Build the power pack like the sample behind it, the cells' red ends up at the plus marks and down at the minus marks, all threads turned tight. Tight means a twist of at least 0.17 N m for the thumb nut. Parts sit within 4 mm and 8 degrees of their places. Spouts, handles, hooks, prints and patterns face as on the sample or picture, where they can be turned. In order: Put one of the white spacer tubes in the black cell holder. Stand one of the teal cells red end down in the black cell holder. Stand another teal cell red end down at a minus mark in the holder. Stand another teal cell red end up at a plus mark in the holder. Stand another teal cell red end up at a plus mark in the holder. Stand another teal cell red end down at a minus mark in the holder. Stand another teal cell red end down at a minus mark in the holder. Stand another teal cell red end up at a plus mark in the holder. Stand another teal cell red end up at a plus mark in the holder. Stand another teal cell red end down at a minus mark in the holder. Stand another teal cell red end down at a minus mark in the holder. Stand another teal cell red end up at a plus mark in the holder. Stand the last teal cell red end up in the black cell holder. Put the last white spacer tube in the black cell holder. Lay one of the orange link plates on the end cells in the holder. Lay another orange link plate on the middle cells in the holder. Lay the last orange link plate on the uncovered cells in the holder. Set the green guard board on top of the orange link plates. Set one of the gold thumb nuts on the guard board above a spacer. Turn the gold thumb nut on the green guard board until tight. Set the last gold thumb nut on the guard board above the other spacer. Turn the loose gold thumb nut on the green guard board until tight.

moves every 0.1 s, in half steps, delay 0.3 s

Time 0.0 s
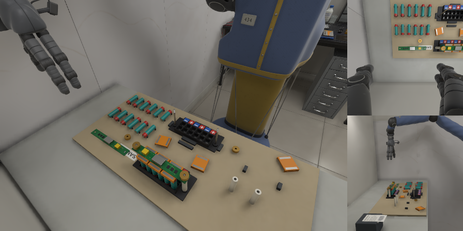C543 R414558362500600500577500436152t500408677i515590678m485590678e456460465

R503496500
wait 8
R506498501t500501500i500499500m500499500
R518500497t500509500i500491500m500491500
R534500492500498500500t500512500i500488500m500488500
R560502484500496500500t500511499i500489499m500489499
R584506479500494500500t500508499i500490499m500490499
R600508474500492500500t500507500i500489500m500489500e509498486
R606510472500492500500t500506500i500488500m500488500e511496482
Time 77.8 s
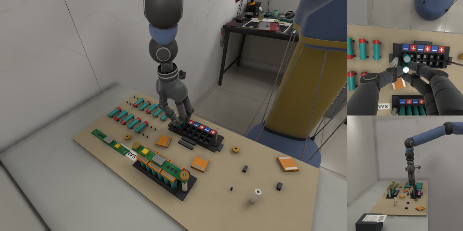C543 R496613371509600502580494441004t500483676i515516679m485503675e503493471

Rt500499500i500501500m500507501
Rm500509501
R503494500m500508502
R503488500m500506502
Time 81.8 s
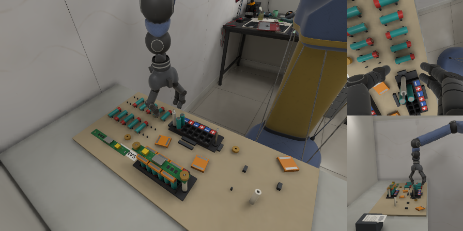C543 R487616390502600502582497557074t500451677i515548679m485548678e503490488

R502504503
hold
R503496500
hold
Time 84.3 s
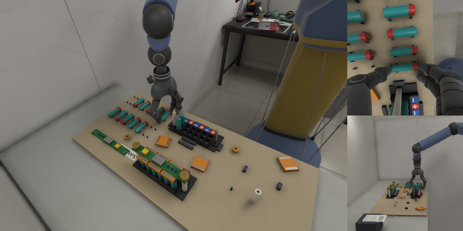C543 R486626392501600501572499569062t500456677i515541678m485541678e502494488

R504494502t500510499i500489499
R503490500m500497499
R508482504500498500500t500510498i500487498
R520476510500496500500t500509498
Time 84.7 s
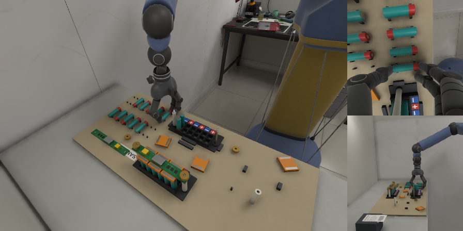C543 R486626392501600501572499569055t500460676i515541678m485534677e502494488

R538476522500494500500
R558484532500492500500
R563496536500490497500
R554504530500492497500
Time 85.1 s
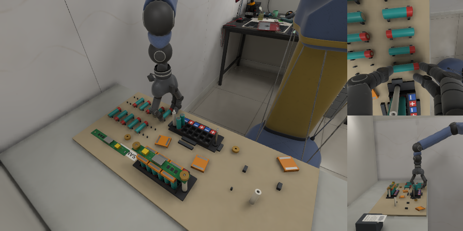C543 R488624393501600501571498570053t500461676i515542678m485531676e502494490

R536510519
R519514509500498500500
R507512502
R504508502
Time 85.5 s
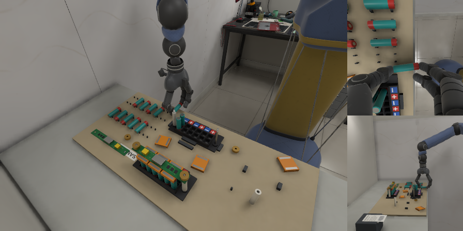C543 R499623400501600501567498575053t500461676i515542678m485531676e503495498

hold
hold
R503496500
hold
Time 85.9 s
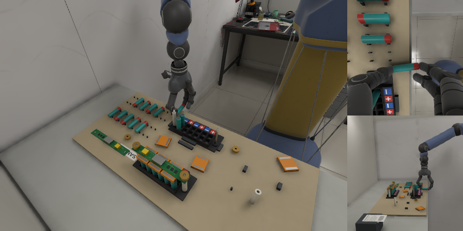C543 R501626401501600501566498575053t500461676i515542678m485531676e503497498

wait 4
Rt500504499i500493499
Rt500501500i500499500
Rt500499500i500502500m500502500
Rt500497500i500503500m500503500
Rt500496500i500503500m500505500
Rt500494500i500505500m500510501
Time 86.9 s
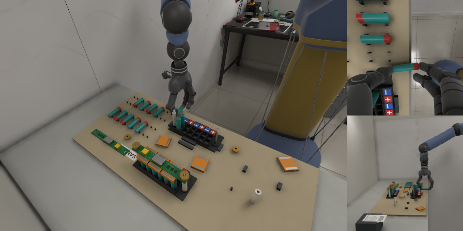C543 R502626401501600501566498575054t500460677i515543679m485531676e503497498

Ri500502500m500510501
Ri500499499m500508501
hold
Ri500498500
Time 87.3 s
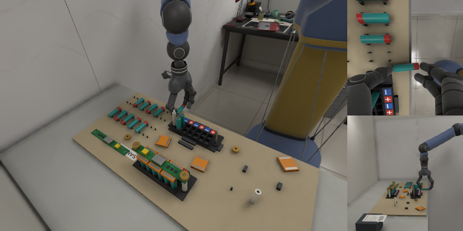C543 R502626401501600501566498575065t500455676i515548679m485538677e503497498

R503494500
R503490500m500501500
R503482500
R503476500
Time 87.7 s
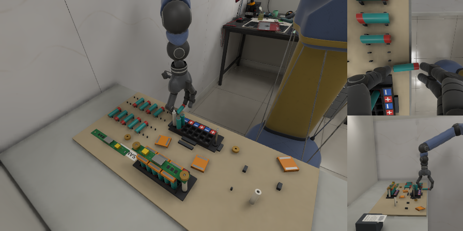C543 R502626401501600501566498575068t500454676i515546678m485544678e503497498

R503476500
R503482500
R503486500
hold
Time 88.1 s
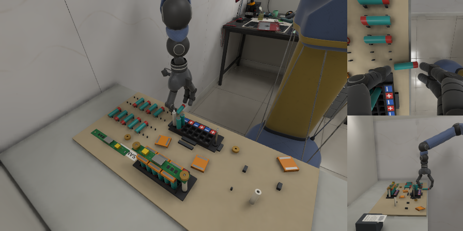C543 R501623401501600501566498575069t500454676i515545678m485544678e503496499

hold
hold
hold
hold
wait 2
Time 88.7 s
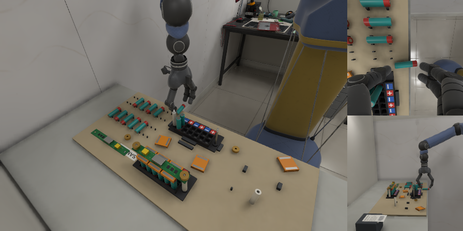C543 R502621401501600501566498575069t500454676i515545678m485544678e503495500

R502496503497502500500t500508500i500491500m500492501
R504496505494508502500t500512500i500488500m500488501
R504494509488514504500t500512500i500488500m500488500
R505494514482520506500t500512500i500487500m500487500
R507494512478524506500t500501500i500499500m500499500
R508496514475526506500t500504499i500496499m500496499
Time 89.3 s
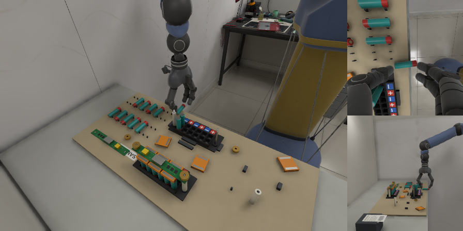C543 R502621401501600498569501573052t500462677i515537678m485536678e504496502

R508496514473526507500t500503500i500496500m500496500
R506496515474528509500t500505500
R506494515476528508500t500504500i500495500m500496500
R508496514475526506500t500502500i500498500
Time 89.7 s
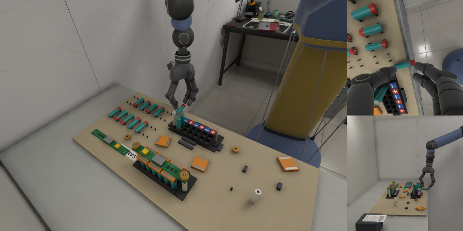C543 R502620404494598482580515557038t500469676i515530678m485530678e507501519

R508496514473526507500t500505499i500495499m500495499
R508496514473526507500t500501500i500498500m500499500
R508498514472524503500t500504499i500496499m500496499
R507502512471522501500t500499500i500501500m500501500
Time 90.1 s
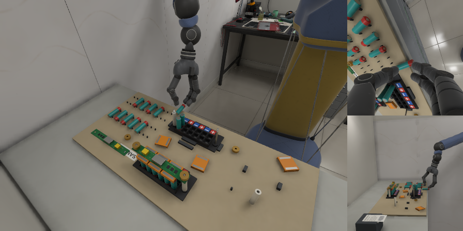C543 R503620406483593467589529536029t500473676i515525678m485525678e512507536

R505502514469522498500
R508504514468520496500t500498501
R506504515466518498500
R508506514466518498500
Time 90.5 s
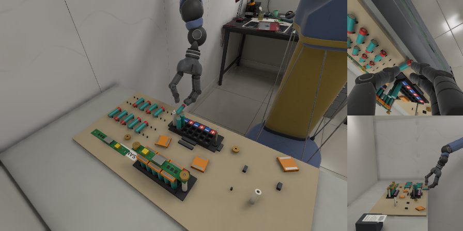C543 R504620409473584453593536512024t500476676i515523678m485523677e520511551

R508506514468520496500e531500542
R507506512468520496500e515480524
R507508512466518498500e504474509
R508506511466518498500e492476493
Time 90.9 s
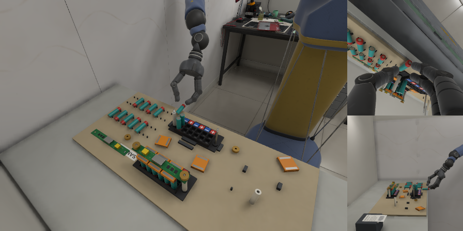C543 R505621411467572439594534489027t500474677i515524678m485524678e528515564

R507506510466518498500e482486476
R507508510465516496500e473494463
R505508506464512494500e469502454
R504510505464510491500
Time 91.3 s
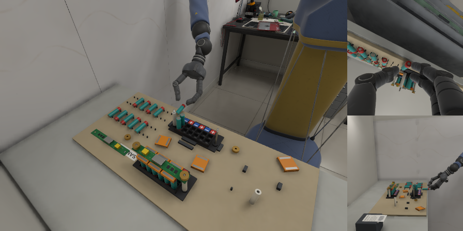C543 R505622413459558429591526469027t500474677i515524678m485524678e529510566

R504508502464508491500
R506510501463508493500
R504510499463508493500
R503510498465508493500
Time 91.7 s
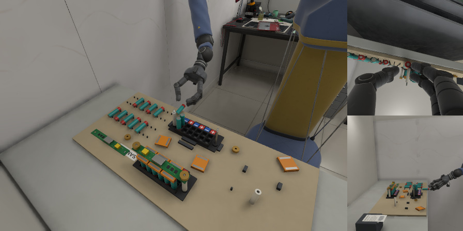C543 R505624415455541421589510455027t500474677i515524678m485524678e524510559

R504510499465508493500
R506510498465508493500
R506506495472506496500
R504504495480504497500
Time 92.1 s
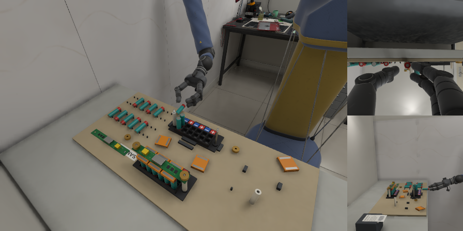C543 R505626415452521415585489449027t500474677i515524678m485524678e513518536

R504502495486504498500e494536465
R504502495489504498500e502536486
R501502494489502498500e507534502
R499500491488502497500e509536506
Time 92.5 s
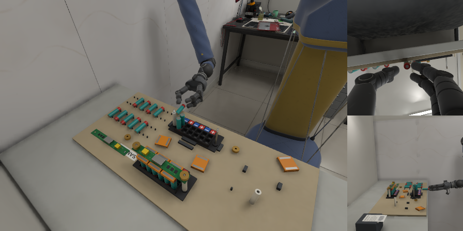C543 R505627414450510414583478449027t500474677i515524678m485524678e510525525

R496498488488502497500e510536507
R495498489489500498500e509528509
R498498494493500500500e505518504
R500498497497500500500e503510500
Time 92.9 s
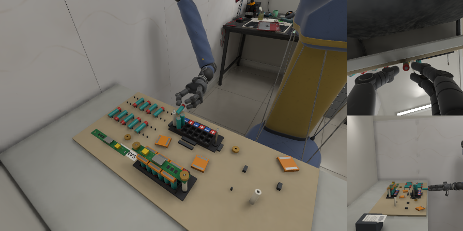C543 R505628412448503415582472449027t500474677i515524678m485524678e511532524

hold
hold
hold
R503496500
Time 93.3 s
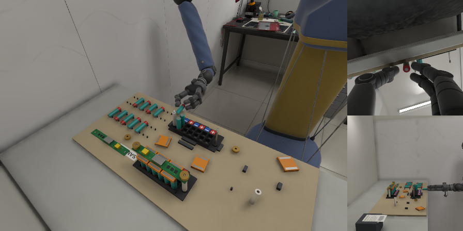C543 R503628411448500415581469451027t500474677i515524678m485524678e512536525

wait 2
Rt500502500i500499500m500499500
Rt500505500i500496500m500496500
Rt500505500
Rt500505500i500496500m500496500
Rt500505500i500496500m500496500
Rt500505500i500496500m500496500
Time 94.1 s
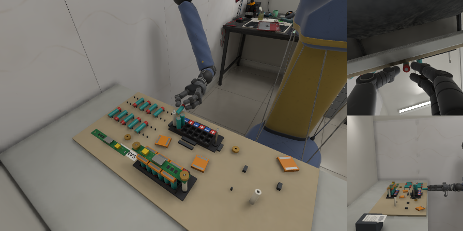C543 R503628411448500414581469451022t500477677i515522678m485522678e512536525

Rt500505500i500496500m500496500
Rt500501500i500501500m500496500
Rt500499500m500496501
Rm500496501
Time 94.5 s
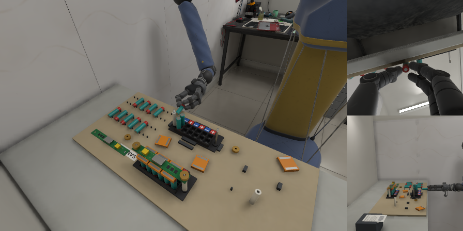C543 R503628411448500414581469451011t500483677i515518678m485517678e512536525

Ri500499500m500495500
Rm500494500
Rt500503499i500498499m500498499
Rt500507497i500495498m500496498
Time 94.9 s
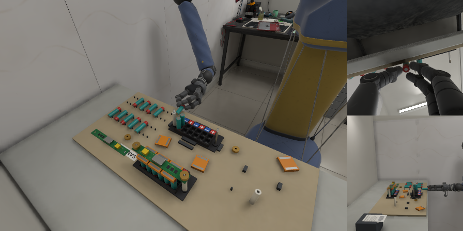C543 R503628411448500414581469451011t500482677i515519678m485513679e512536525

Rt500511496i500492497m500495497
Rm500495498
Ri500492497
R503492500i500491497
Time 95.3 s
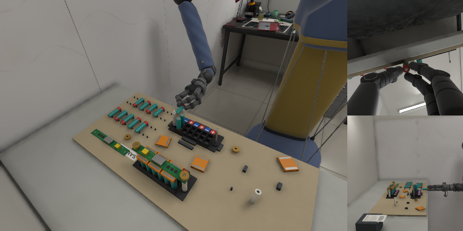C543 R503628411448500414581469451006t500485676i515518678m485508677e512536525

R503486500t500506498i500490497
R502478496506500501500
R504468492512498503500
R503462488522494506500
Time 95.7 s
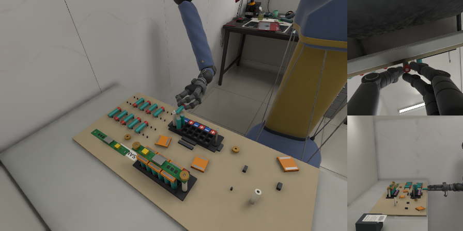C543 R504627411448500414581469451002t500487675i515519678m485504675e512536526

R504462482529492506500
R504460478535492507500
R504460478537492507500
R505460479539492506500
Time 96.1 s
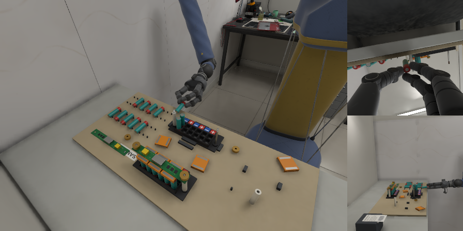C543 R504621409450509414583478449002t500486676i515519678m485503675e513528532

R506460478539492506500
R505460476537490507500
R504462475537490507500
R505462476539490506500
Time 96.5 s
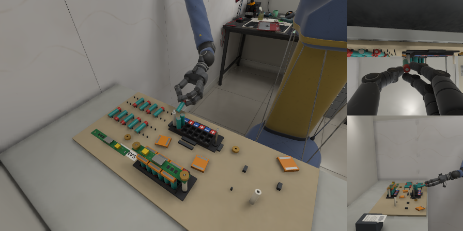C543 R505613403453532418587499450002t500486676i515519678m485503675e518510548

R505462476538490505500
R506464478535488504500
R506466478534486502500
R504468478534484502500
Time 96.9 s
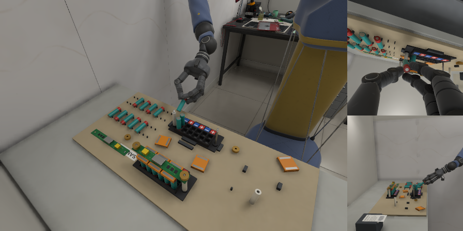C543 R505607398456549425589514457002t500487676i515519678m485503675e521505554

R504468478536482501500
R505470476536482501500
R506472474536482501500
R506478474536480499500
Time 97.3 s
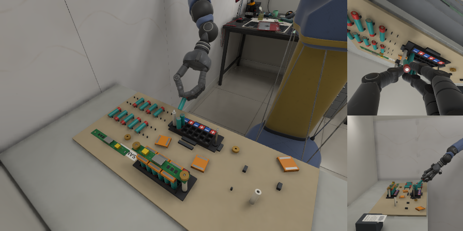C543 R506601394462565434592526472002t500487676i515519678m485503675e521504553

R506480474536480499500
R506484474535480497500
R507488473534478495500
R507492473532476496500
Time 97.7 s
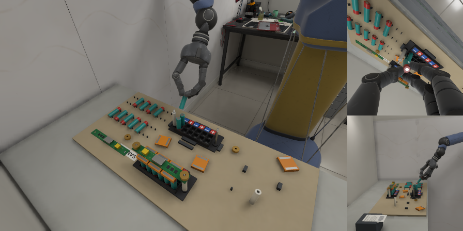C543 R506596389470580448595531492002t500487676i515519678m485503675e515507541

R507496473531474495500i500489496m500499500
R507498473531474492500
R509500471530474490500
R509502471527474490500e483488409
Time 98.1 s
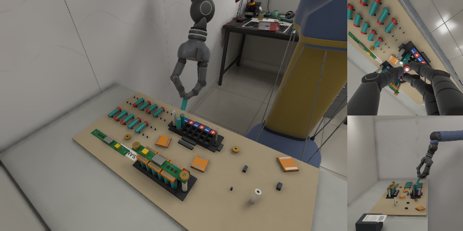C543 R506594384480591463595528516002t500487676i515519678m485503675e508510523

R507502473527474490500e486474406
R506500474526474491500
R508500477521478492500
R505502484520484493500
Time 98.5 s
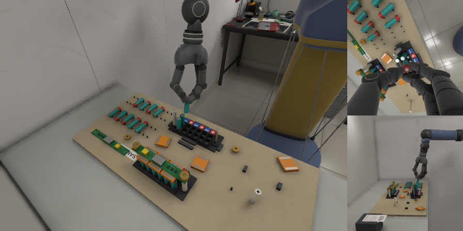C543 R507595378493598482590514541002t500486676i515519678m485503675e503509499

R504498485516484495500e500432436
R504510485516484495500e504446428
R504524485515484494500e505464429
R502540489512488496500e505476442
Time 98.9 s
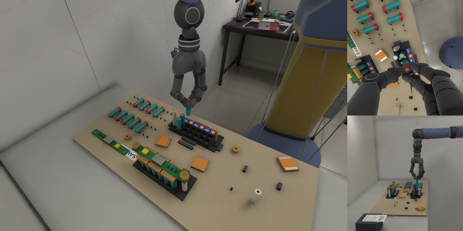C543 R508595374500600495585503553002t500486676i515519678m485503675e502503486

R502546496506494498500e505478462
R503536500e503486480
R504522502e501496492
R503506500
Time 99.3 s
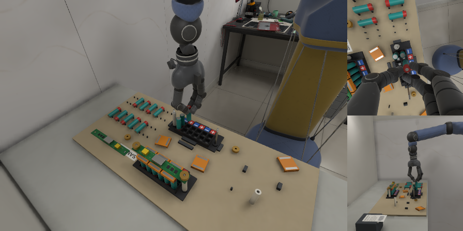C543 R508603371504600505579494561002t500486676i515519678m485503675e503493473

hold
hold
hold
hold
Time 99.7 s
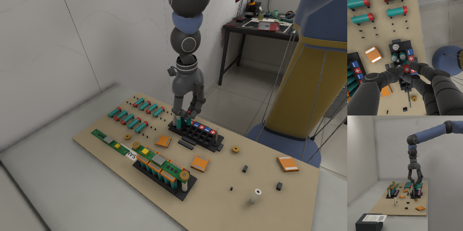C543 R508607372505600505579493561002t500486676i515519678m485503675e503490470

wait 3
R498498501e500496497
R494500502e500494497
R496502501e501494494
R500506500e501494494
R503508500e501496494
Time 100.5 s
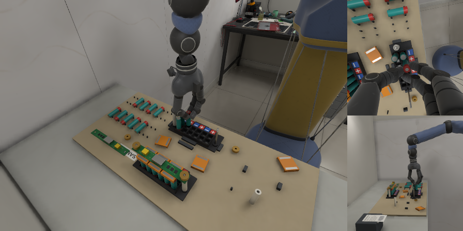C543 R507608371504600505579494561002t500486676i515519678m485503675e503490470

R503508500e501498494
R503506500e499508496
R504506502e499510496
R502508503e499510496
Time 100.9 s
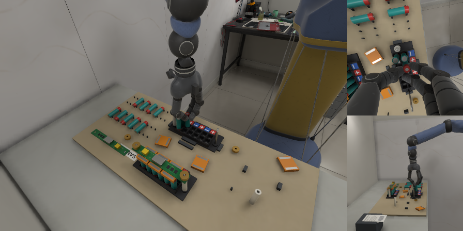C543 R507610372505600505579493561002t500486676i515519678m485503675e504488469

R503508500e499510496
R503508500t500506498i500488495e499508496
R503504500e499506498
Re500500497
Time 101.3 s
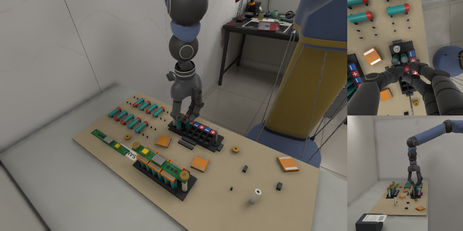C543 R507613372505600505579493561002t500486676i515519678m485503675e503489469

hold
hold
hold
hold
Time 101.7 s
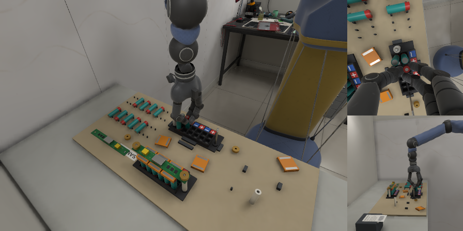C543 R507614372504600505579493561002t500486676i515518678m485503675e503489468

Rt500504499i500493498
Rt500501500i500499500
Rt500499500i500501500m500501500
Rt500498499i500502499m500503500
Rt500496499i500503499m500505500
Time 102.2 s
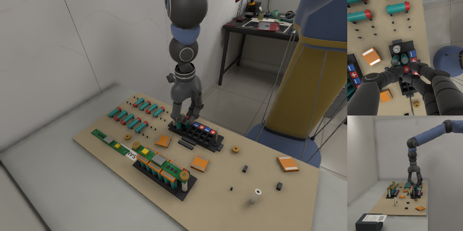C543 R507614372504600505579494561002t500486676i515518678m485503675e504489468

Ri500503500
Rt500497500m500505500
Ri500501500m500507501
R503494500t500499501i500498500m500509502
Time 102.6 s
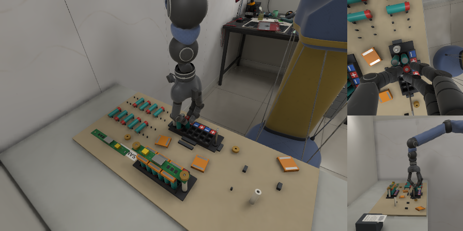C543 R507613372504600505579493561008t500483676i515521677m485506675e504489468

R503488500t500499501i500496500m500508502
R503480500m500506502
R503472500
R503470500
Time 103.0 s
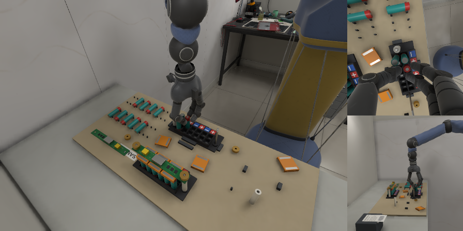C543 R507613372504600505579493561015t500480676i515522678m485514677e504489468

R504474502m500501500
R504484502
R503490500
hold
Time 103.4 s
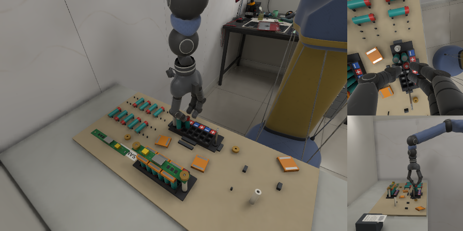C543 R507608371504600505579494561016t500480677i515519678m485518678e504487469

hold
hold
hold
hold
hold
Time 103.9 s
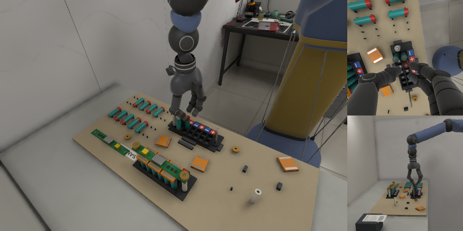C543 R507607372504600505579493561016t500480677i515519678m485519678e504487470

R500490503t500493500i500507500m500507500
R493484508t500485500i500515500m500515500
R479486523498498501500t500478500i500522500m500522500
R462498540498496501500t500477500i500523500m500523500
R444516558497494502500
R432532567497494502500m500509500e496518560
R427540570497494502500
